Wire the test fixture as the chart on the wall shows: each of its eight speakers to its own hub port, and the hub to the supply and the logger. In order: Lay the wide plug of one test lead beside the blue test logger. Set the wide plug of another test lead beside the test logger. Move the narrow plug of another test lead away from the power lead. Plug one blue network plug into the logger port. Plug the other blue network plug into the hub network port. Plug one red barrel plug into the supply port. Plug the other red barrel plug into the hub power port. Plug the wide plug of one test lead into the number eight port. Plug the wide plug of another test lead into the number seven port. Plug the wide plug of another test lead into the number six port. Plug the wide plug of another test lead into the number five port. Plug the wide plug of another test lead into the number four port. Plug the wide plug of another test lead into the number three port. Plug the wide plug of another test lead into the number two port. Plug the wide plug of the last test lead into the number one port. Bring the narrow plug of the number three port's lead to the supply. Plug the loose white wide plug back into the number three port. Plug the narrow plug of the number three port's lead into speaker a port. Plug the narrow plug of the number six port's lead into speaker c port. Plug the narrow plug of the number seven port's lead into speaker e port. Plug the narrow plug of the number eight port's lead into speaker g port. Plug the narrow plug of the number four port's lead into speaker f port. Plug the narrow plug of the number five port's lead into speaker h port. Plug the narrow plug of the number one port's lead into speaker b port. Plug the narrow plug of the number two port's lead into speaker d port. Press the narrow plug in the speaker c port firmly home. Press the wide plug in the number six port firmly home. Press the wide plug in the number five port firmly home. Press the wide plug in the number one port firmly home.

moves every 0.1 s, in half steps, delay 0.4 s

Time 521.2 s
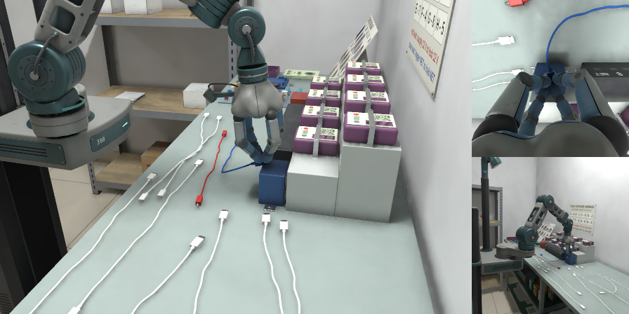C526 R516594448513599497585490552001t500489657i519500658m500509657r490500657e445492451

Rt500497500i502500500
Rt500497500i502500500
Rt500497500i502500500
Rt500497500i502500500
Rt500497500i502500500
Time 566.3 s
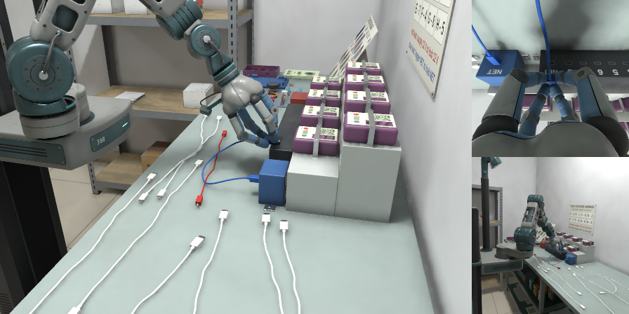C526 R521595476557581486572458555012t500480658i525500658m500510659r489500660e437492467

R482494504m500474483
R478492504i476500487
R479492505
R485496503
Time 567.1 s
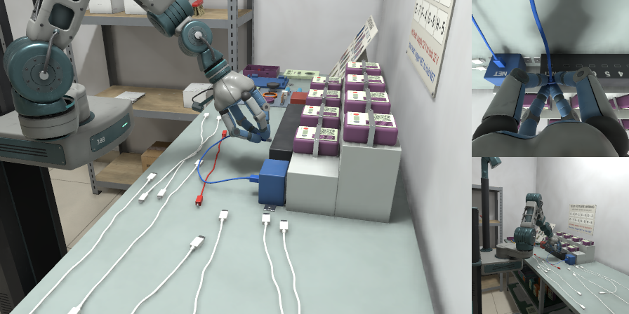C526 R516594477557581486572458555007t500483656i522500657m500508658r490500659e433490467

R500500500
Rt500510495m500496497r505500496
Rm500504500r496500500
Rm500504500r496500500
Rm500510504r490500504
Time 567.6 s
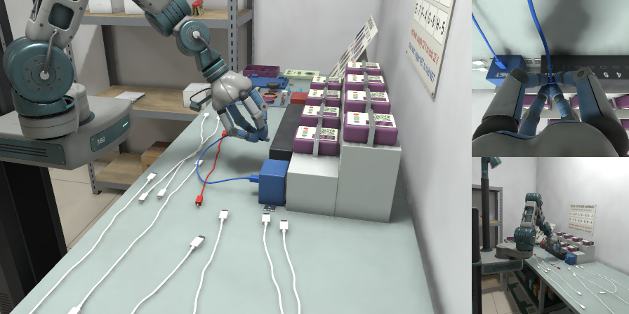C526 R515594477557581486572458555007t500483656i522500657m500508658r490500659e432490467

Rm500510504r490500504
Rm500510503r490500503
Rm500510503r490500503
Rm500510503r490500503
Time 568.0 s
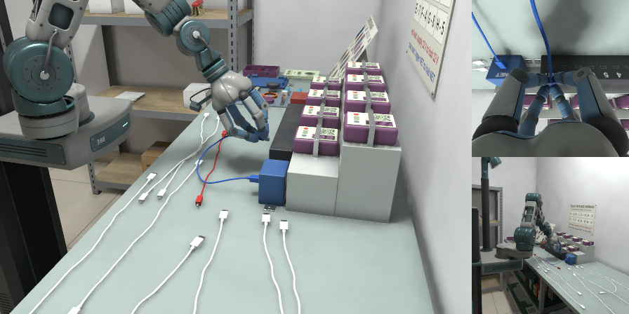C526 R515594477557581486572459555011t500482656i522500657m500512658r486500659e432490467

Rm500510502r490500502
Rm500511502r489500502
Rt500511495m500511502r489500502
hold
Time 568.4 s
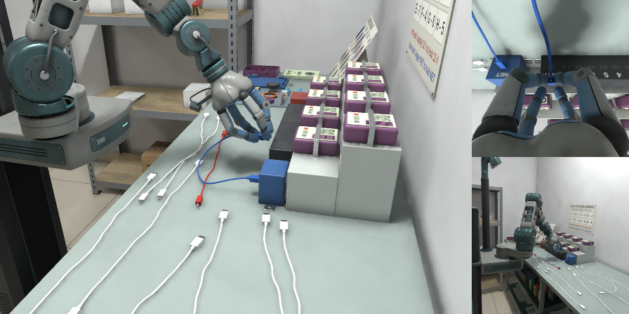C526 R515594477557581486572458555023t500482656i522500657m500525663r474500664e432490467

hold
R490500502
R479504505
R470514507500502496500
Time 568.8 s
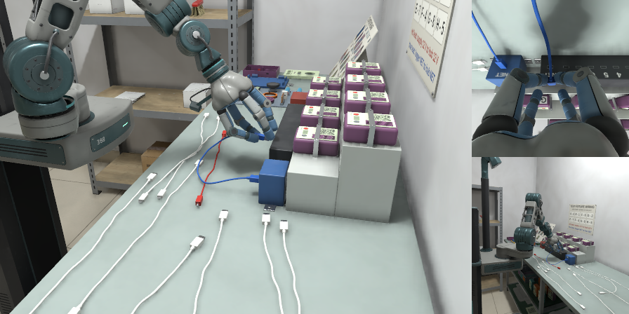C526 R515594477557581486572459555037t500482656i522500657m500539666r460500667e432490467

R462526508497504492500
R465540507497506489500
R472548506496506487500
R482542504496506487500
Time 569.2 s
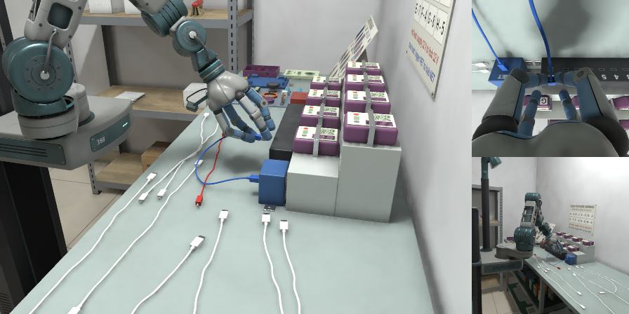C526 R511595478558580486572458555038t500483656i522500657m500540666r459500667e431490468

R487528503497504492500
R493514501
hold
hold
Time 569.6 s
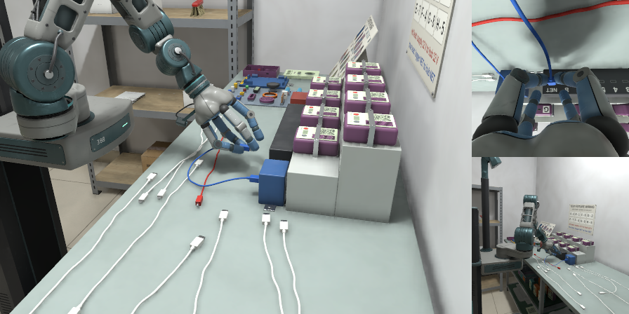C526 R505604479564574481570453553038t500483656i522500657m500540666r458500667e432495477

hold
Rm500504499r496500499
hold
Rm500504499r496500499
Rm500504499r495500499
Rm500504499r494500499
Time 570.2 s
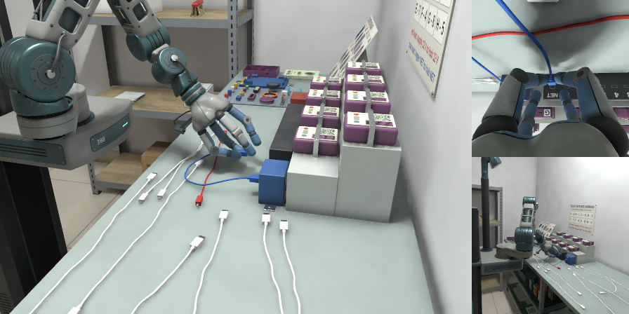C526 R504605480565573480570452553038t500483656i522500657m500540666r458500667e433496479

Rm500505499r493500500
Rm500506500r492500500
hold
hold
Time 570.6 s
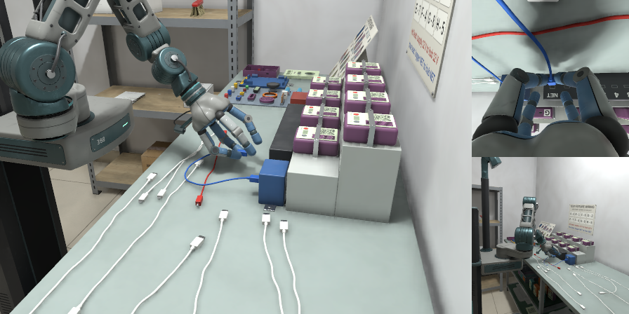C526 R504605479565573480570452553044t500483656i522500657m500545665r453500666e433496479

Rm500504499r496500499
Rm500506499r494500499
Rm500506499r494500499
Rm500508499r493500499
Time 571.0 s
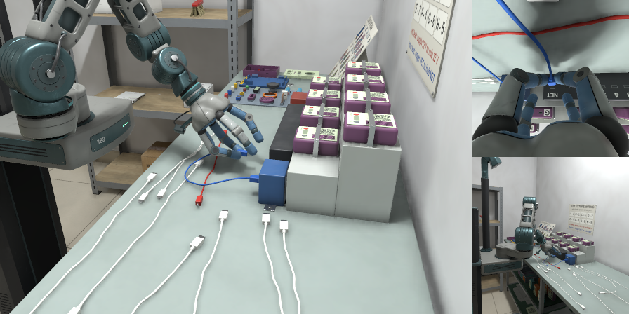C526 R504605480565573480570452553049t500483656i522500657m500551664r445500666e433496479

Rm500508499r493500499
Rm500508499r493500499
Rm500508499r493500499
hold
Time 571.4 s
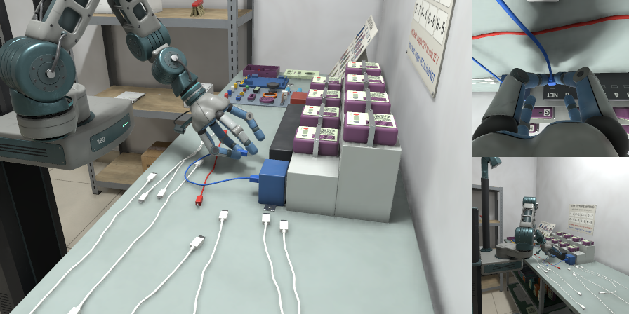C526 R504605480565573480570452553057t500483656i522500657m500558663r438500665e433496479

hold
Rm500506498r494500498
Rm500506498
Rm500506498r494500498
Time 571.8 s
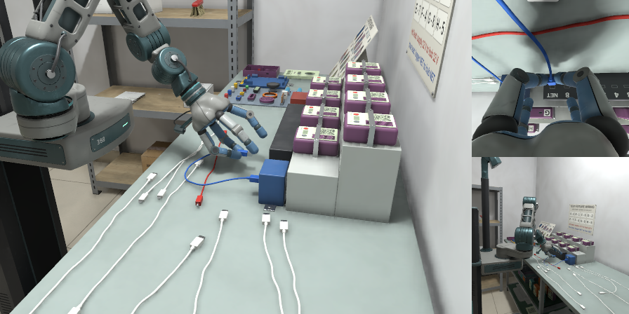C526 R504605480565573480570452553066t500483656i522500657m500568662r430500663e433496479

Rm500507498r493500498
Rm500508498r493500498
Rm500508498r493500498
hold
hold
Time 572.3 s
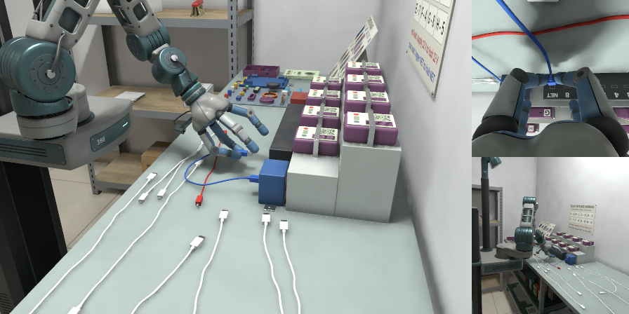C526 R504605480565573480570452553072t500483656i522500657m500573660r424500662e433496479

hold
R505502498502504496500
R513502497503506495500
R522504496504510493500
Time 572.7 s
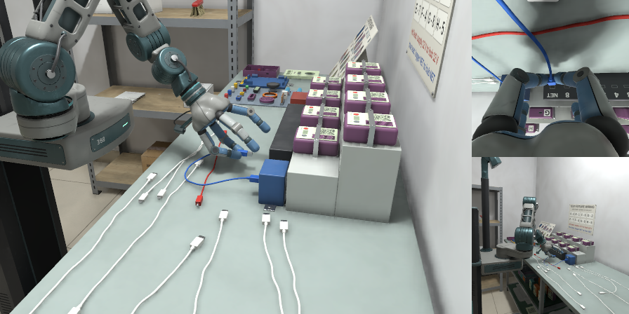C526 R504605480565573480570452553081t500483656i522500657m500582658r416500659e433496479

R529504492506512492500
R529504492506510492500
R524502492504508493500
R516502495503506495500
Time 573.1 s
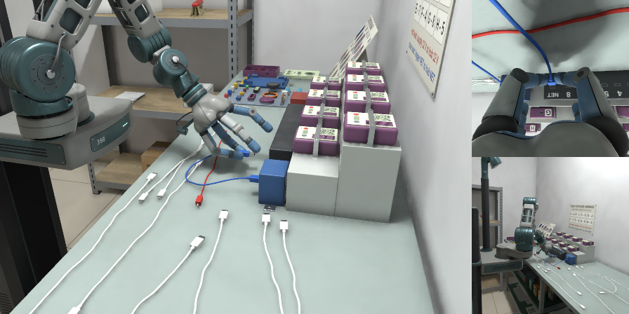C526 R507606479567572479571449549081t500483656i522500657m500583658r416500659e435498480

R510500498
hold
hold
hold
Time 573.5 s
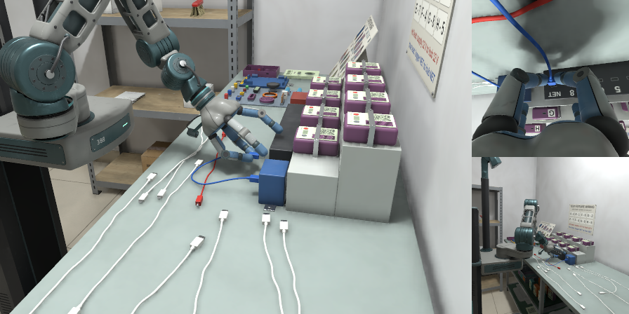C526 R512606477568569477571444543081t500483656i522500657m500583658r416500659e437500481

R502500501
R504500500
R507500499
R508500497
R507500499
R505500498
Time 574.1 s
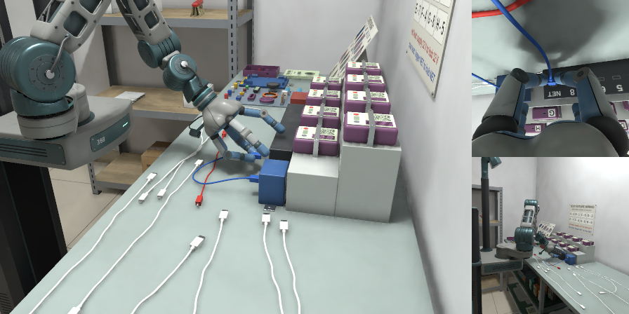C526 R513606477569569477571444542081t500483656i522500657m500583658r416500659e438500481

hold
R501498498
hold
R500500500
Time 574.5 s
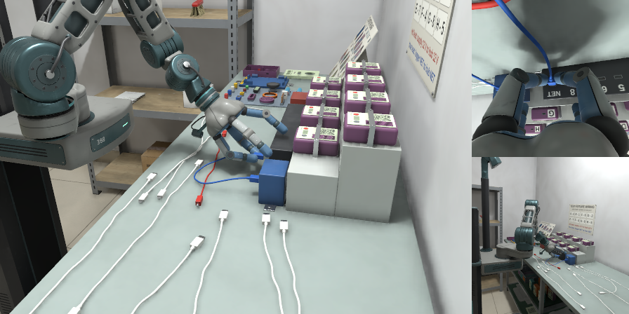C526 R514606477569569477571444542081t500483656i522500657m500583658r416500659e439501481

Rr497500498
R503500499
R504500500
R508500497
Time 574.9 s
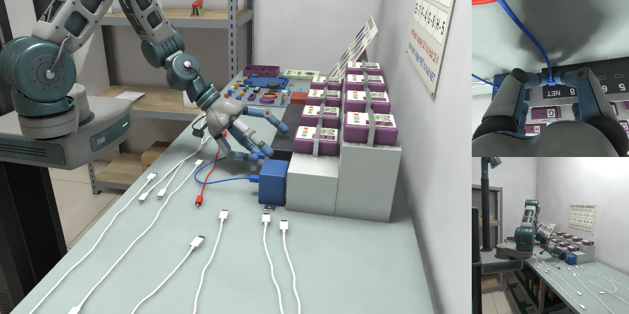C526 R515606477569569477571444542081t500483656i522500657m500583658r416500659e439500481

R511498497
R513498496
R516500495
R513500496
R513498497
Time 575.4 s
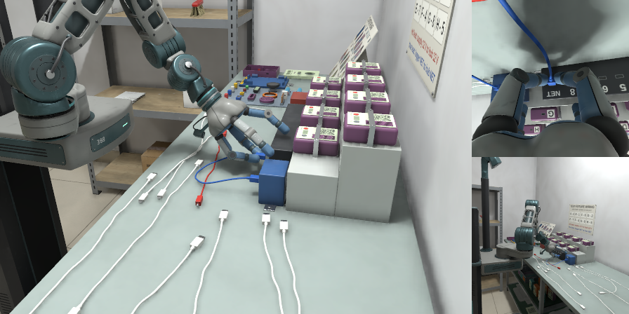C526 R515606477569569477571444542081t500482656i522500657m500583658r413500657e440501481

R513498497
hold
hold
R508498497
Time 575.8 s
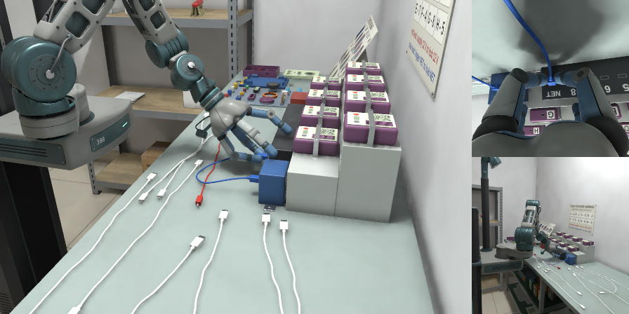C526 R517606476568569477571444542081t500482656i522500657m500583658r413500657e441501480

hold
R505498498
R503498499
R503500499
R500500500
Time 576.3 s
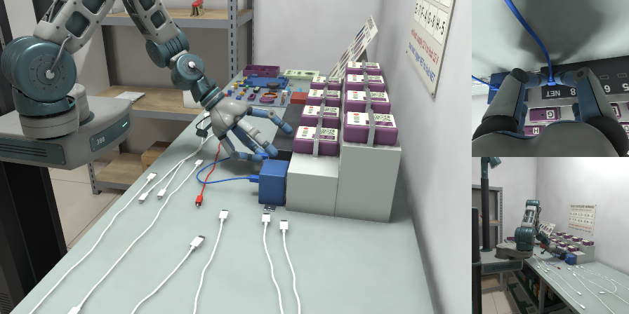C526 R517606476568570477571444542081t500482656i521500657m500583658r413500657e441501480

hold
hold
Rt500495499i499500497
Rt500488498i507500499
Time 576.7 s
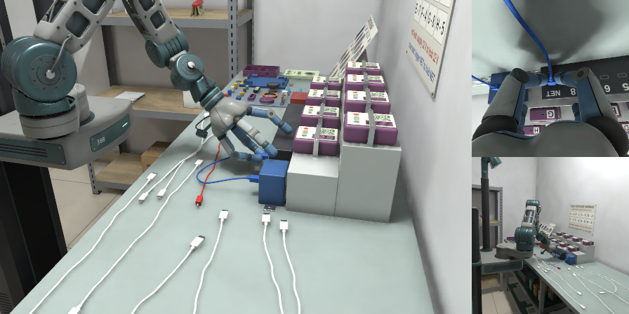C526 R517606476568569477571444542081t500482656i521500657m500583658r413500657e441501480

Rt500490497i507500499
Rt500487498i508500499
Rt500497502i504500501
Rt500501503i500500501
